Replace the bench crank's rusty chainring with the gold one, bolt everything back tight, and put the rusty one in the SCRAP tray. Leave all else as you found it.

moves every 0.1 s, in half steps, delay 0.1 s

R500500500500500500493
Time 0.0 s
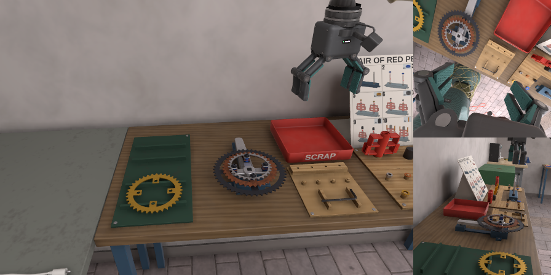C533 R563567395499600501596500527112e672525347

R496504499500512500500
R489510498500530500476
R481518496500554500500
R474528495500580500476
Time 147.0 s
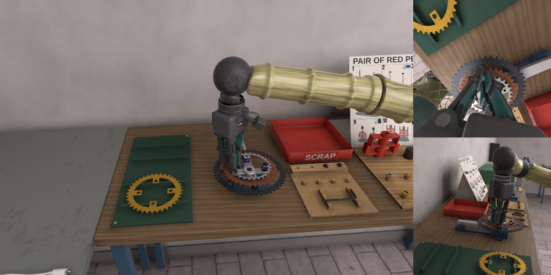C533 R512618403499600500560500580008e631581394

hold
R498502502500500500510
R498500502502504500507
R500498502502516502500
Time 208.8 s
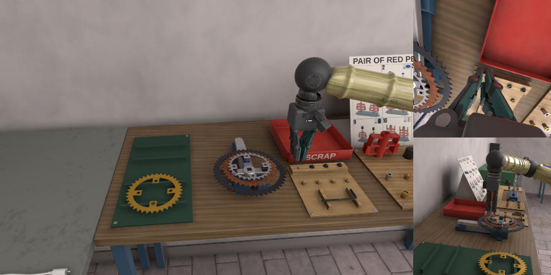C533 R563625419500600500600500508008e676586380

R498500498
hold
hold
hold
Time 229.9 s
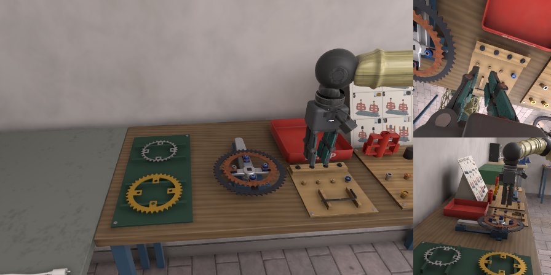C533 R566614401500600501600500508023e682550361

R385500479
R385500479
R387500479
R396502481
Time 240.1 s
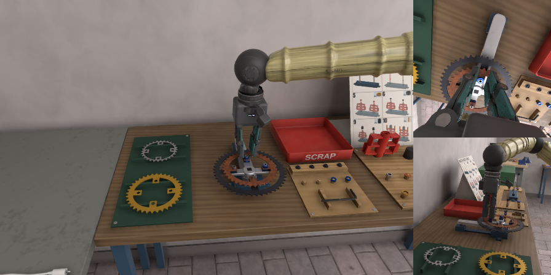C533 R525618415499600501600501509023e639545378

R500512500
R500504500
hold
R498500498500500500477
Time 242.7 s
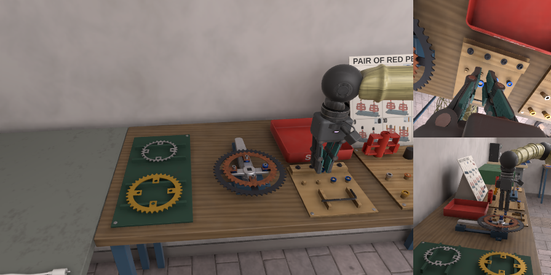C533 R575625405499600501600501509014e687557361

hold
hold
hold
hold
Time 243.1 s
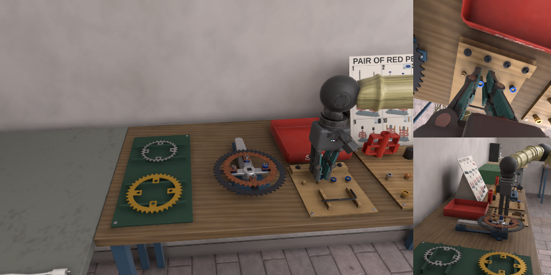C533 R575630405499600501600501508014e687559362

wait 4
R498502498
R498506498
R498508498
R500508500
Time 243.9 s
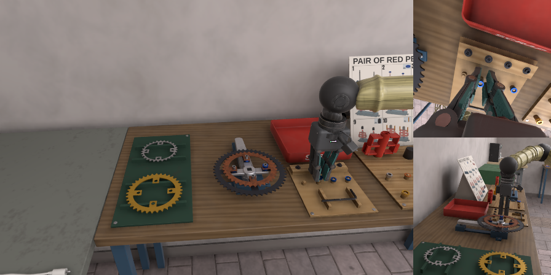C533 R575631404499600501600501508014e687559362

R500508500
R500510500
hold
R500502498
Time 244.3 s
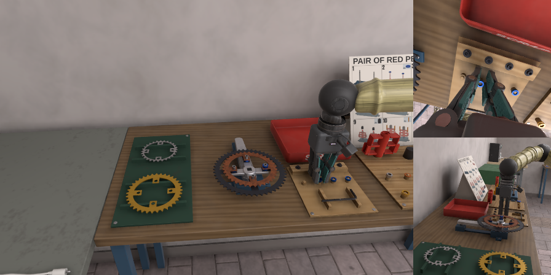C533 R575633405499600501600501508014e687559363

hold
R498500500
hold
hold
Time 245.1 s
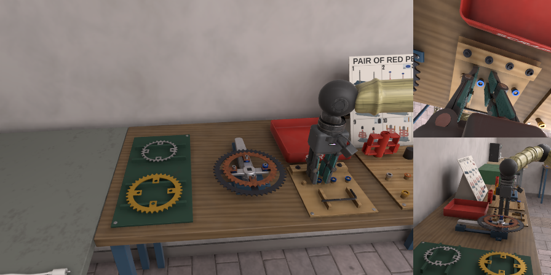C533 R575632404499600501600501508023e687559363

R500472500
R500446498
R498428498
R492426500
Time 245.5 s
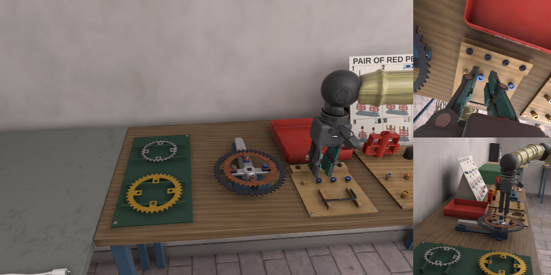C533 R575624404499600501600501509023e687557361

R469444500
R441468500
R406486502
R384496500
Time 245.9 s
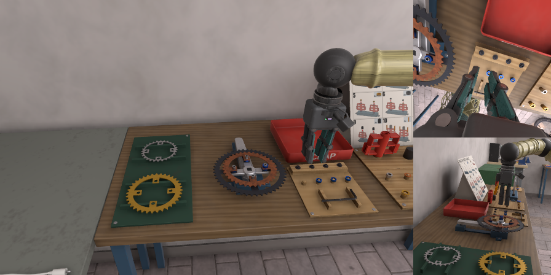C533 R566614405499600501600501508023e681551362

R378500501
R384500502502500500500
R412504500
R445508499
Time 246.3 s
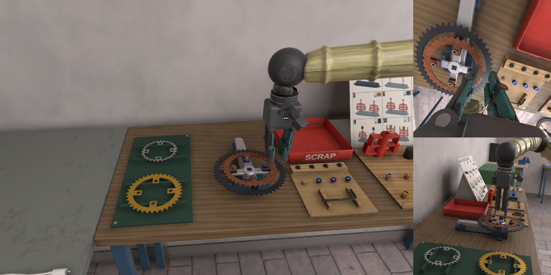C533 R541614405500600501600500509023e658544371

R478506501
hold
hold
hold
R500510500
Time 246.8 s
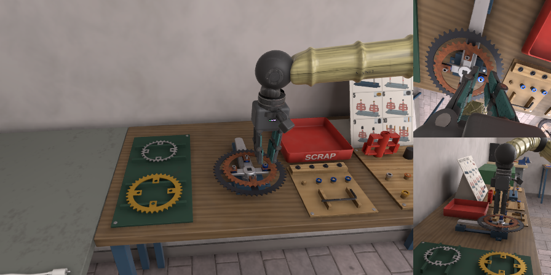C533 R536615405500600501600500508023e651543373

R500520500
R500522500
R500520500
hold
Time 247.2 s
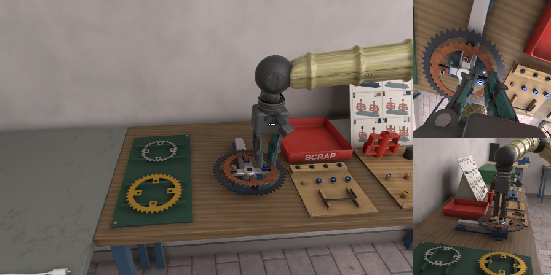C533 R536618405500600501600500508023e651545374

R498504500
hold
R500500500500500500477
hold
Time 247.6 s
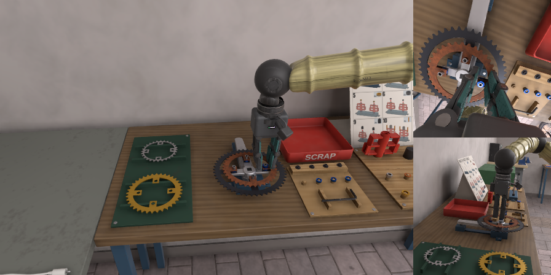C533 R536620405500600501600500508023e651545374

hold
hold
hold
hold
R500488498
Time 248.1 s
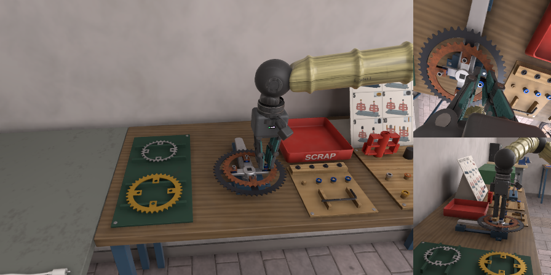C533 R536620405500600501600500508014e651545374

R500478498
R508470498
R524472499
R563482497
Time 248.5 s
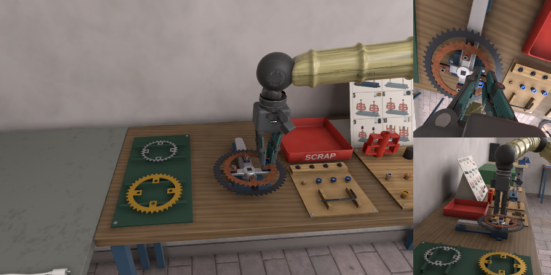C533 R537615405499600501600500508014e652544373

R597494496
R609500495
R599510495
R565536496
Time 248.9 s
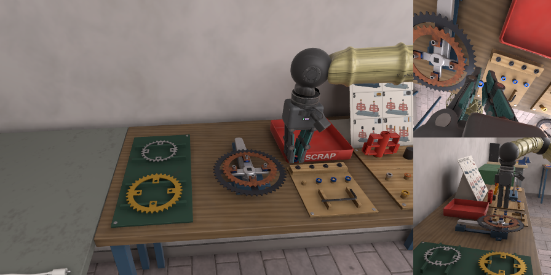C533 R558614404499600501600501508014e670547367

R530560498
R510570498
R502562498
R500536498
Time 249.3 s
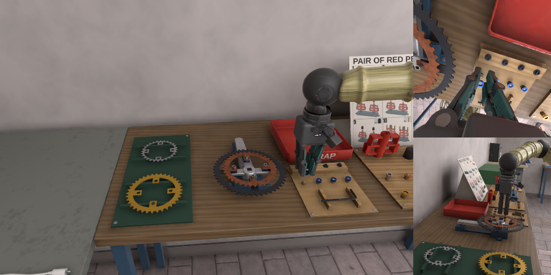C533 R564627404500600501600500508014e678553366

hold
hold
hold
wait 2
R498504500
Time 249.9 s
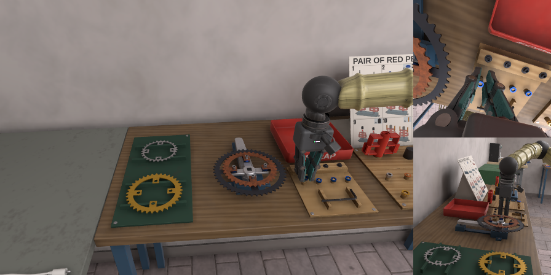C533 R564630404500600501600500508014e678555366

R498508500
R500510500
R500508500
R500508500
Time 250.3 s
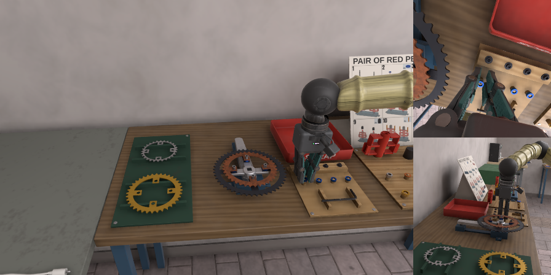C533 R564631404500600501600500508014e677555367

R498508500
hold
R500500498
hold
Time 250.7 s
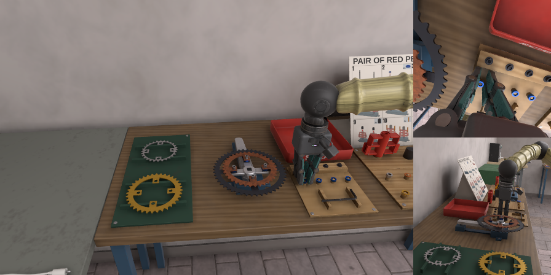C533 R564633404500600501600500508014e677556367

hold
R500498500498500500510
R500496500500500500509
R498496500500500500500
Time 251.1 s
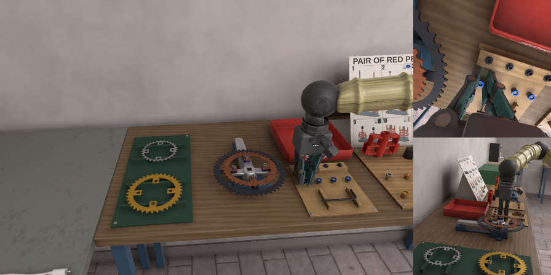C533 R564633404499600500600501508021e677556367

R498494498
R500474500
R500448500
R498430498
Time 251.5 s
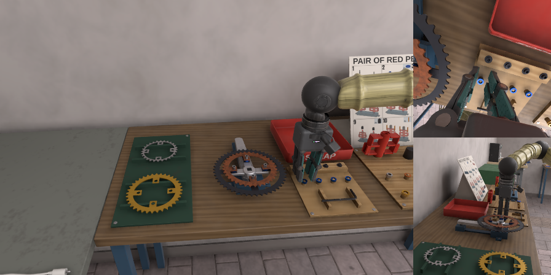C533 R564628404499600501600501508023e678555367

R491430498500500500503
R471446498
R444466496500500500507
R411486494
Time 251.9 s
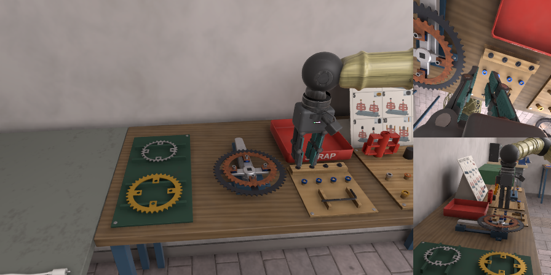C533 R560615403499600501600501508030e676549365

R386496494502500500506
R376500492
R375500490500500500506
R378500491
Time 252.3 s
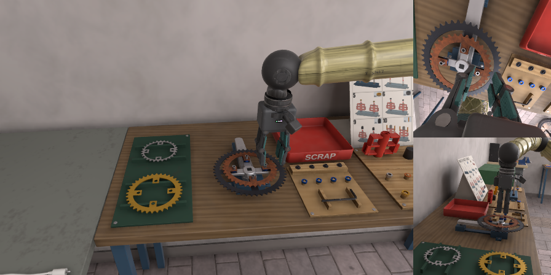C533 R536614402500600501600500508043e655543371

R386502494
R411504494
R442504496
R473502498
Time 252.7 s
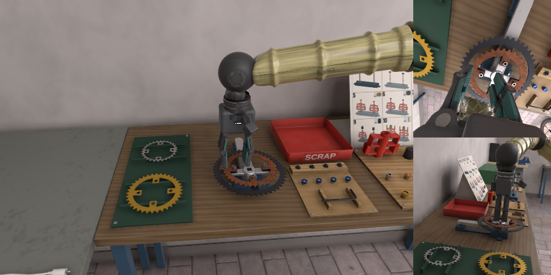C533 R514614400500600500600500508046e632541376

R494502499500500502503
hold
hold
hold
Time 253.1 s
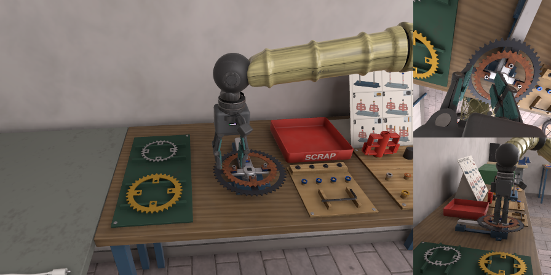C533 R512615400499600501600501508049e629541377

hold
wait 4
R502512500
R500526500
R500532500
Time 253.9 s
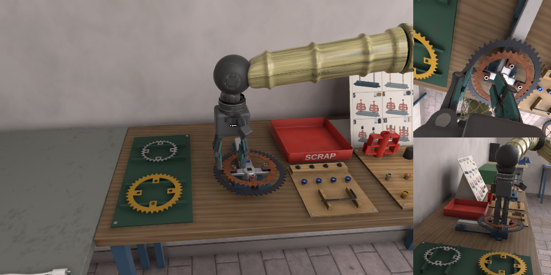C533 R512617400499600501600501508049e629541377

R500526498
R500514498
hold
hold
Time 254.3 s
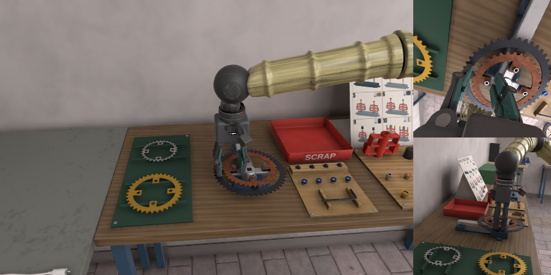C533 R512621400499600501600501508049e629543379

R500500500502500500460
R500500500502500500460
R500500500500500500460
R500500500500500500490
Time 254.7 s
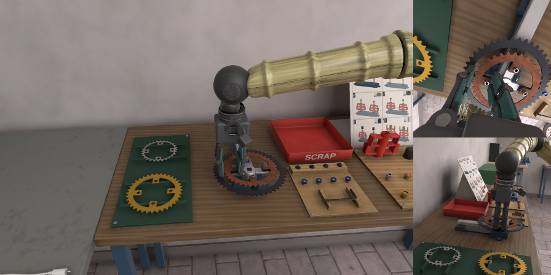C533 R512621400499600501600501508039e629543378

R500498500500500500490
R500500500500500500490
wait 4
R500490500
R500480500
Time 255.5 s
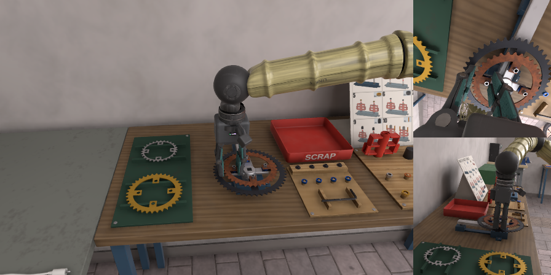C533 R512621400499600501600501508038e629543378

R500470500
R504468501
R519474514
R538486535
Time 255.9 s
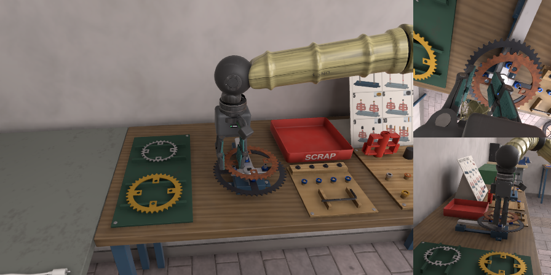C533 R513615401499600501600501508038e630541377

R562496558
R577500574
R586498580500500500500
R588498579500500500500
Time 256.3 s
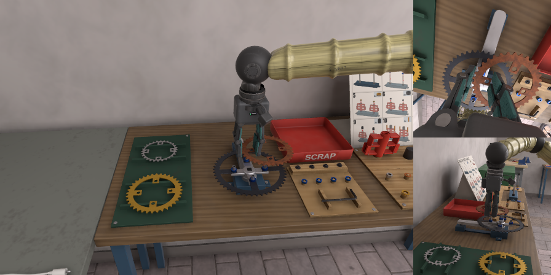C533 R527614414499600501600501508038e640545377

R586500580
R586500580
R586500580
R586500580
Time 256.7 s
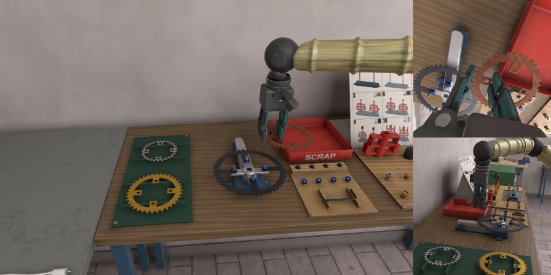C533 R547614432498600501600502509038e653551377

R586500580500500500500
R582500579
R569510565502500500500
R551522548
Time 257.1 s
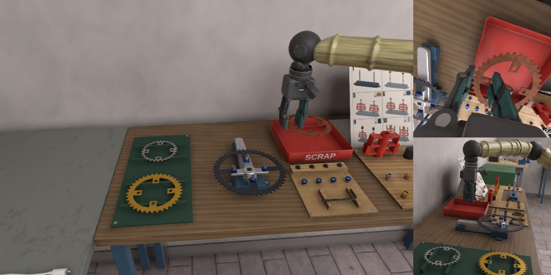C533 R565615449497600500600503508038e661556376

R528536527e509514502
R510542510e505512503
R500528500e503508503
Re500500500
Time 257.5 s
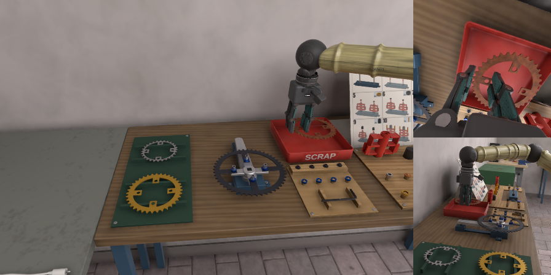C533 R571623455498600501600502508038e664560377

hold
hold
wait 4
R498498500
hold
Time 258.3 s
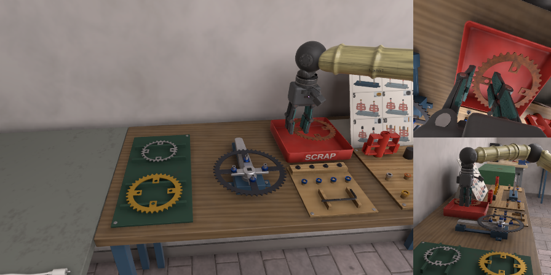C533 R571623454498600501600502508038e664560377

hold
hold
R500522498
R500544498
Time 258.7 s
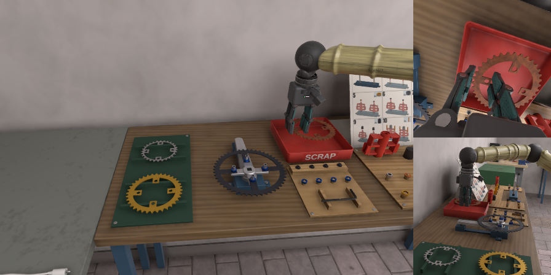C533 R571623455498600501600502508038e664560377

R500552500
R500544498
R500524498
hold
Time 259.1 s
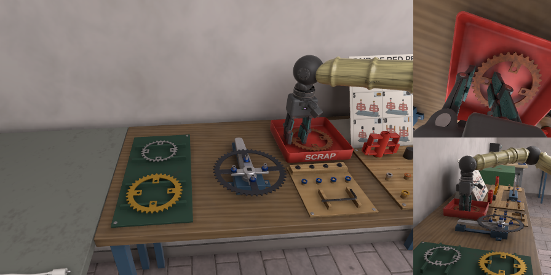C533 R571634454498600501600502508038e665564378

hold
R500498498500500500500
R500502498
R500508500
R498510500
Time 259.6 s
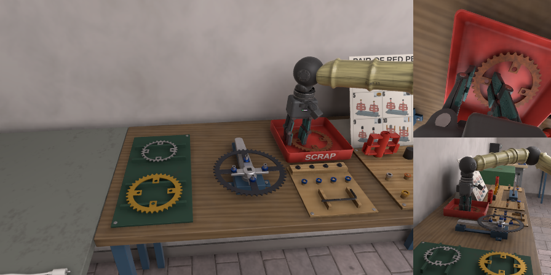C533 R571634454498600501600502508038e665564378

R498508498
R500498498
R500498500
hold
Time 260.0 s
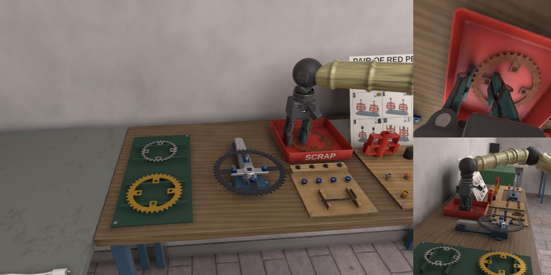C533 R571635454498600501600502509038e665564378

hold
hold
hold
hold
R498498498500500500510
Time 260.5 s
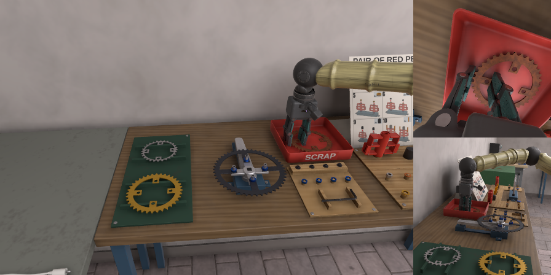C533 R571635455498600501600502508038e665565378

hold
hold
R500494500
R500470500
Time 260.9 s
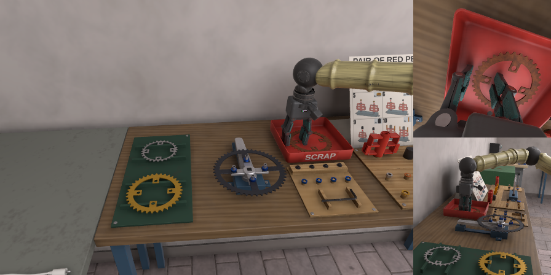C533 R571635454498600501600502508049e665565378

R500444500
R498426498
R493422495
R477436489
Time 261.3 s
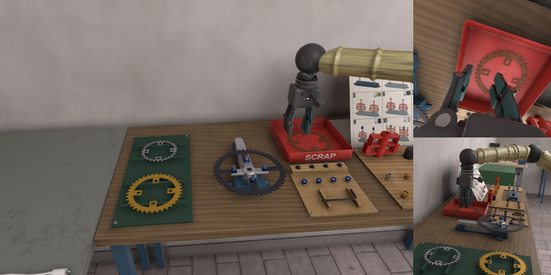C533 R571622454497600501600503508049e664561377

R457456479
R424478461
R398494444
R387500438
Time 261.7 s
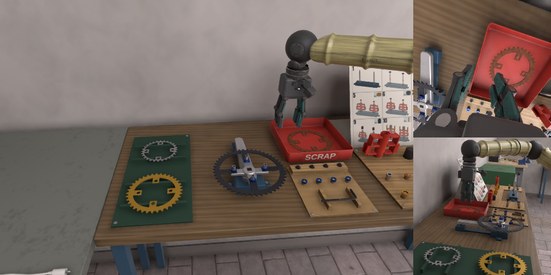C533 R558614448498600501600502508049e659555377

R385498439
R387498440500500500500
R387500440
R387500440
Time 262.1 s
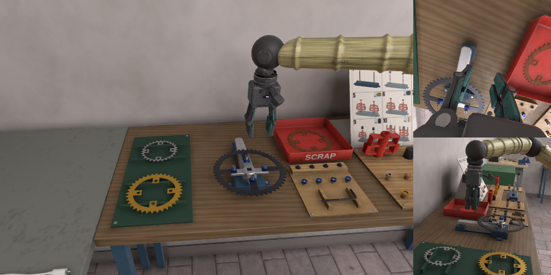C533 R534614434498600501600502508049e644551380

R387500438498500500500
R387500438
R387500440500500500500e406482500
R387498440e403482494
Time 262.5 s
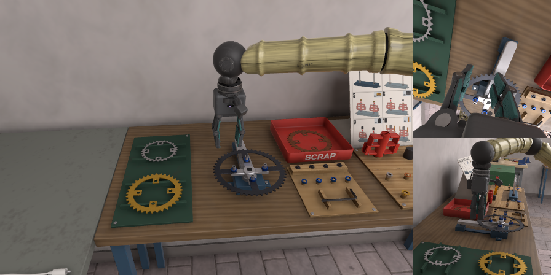C533 R508614421499600500600501508049e625547381

R387498440500500500500
R387500440
R387500440
R387498440
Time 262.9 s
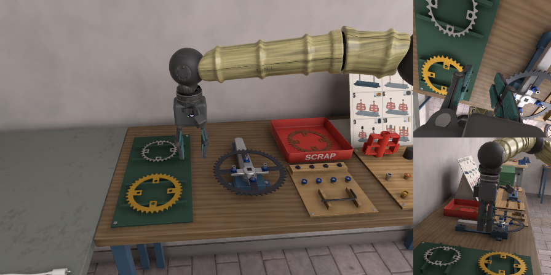C533 R484614408500600500600500508049e603545380

R387498438500500500500e393498478
R387500438e392498472
R389502442
R413516455
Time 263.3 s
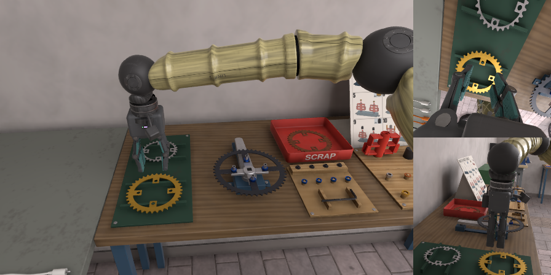C533 R459614395500600500600500508049e579545375

R440534468
R470548484
R491554494
R500536500
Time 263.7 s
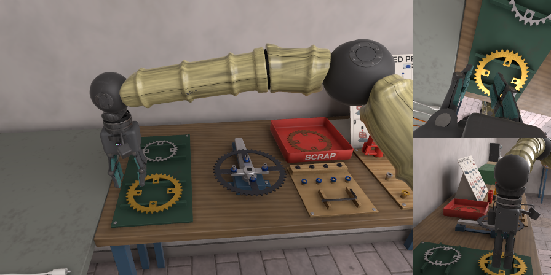C533 R447622389500600500600500508049e566549373

hold
hold
hold
hold
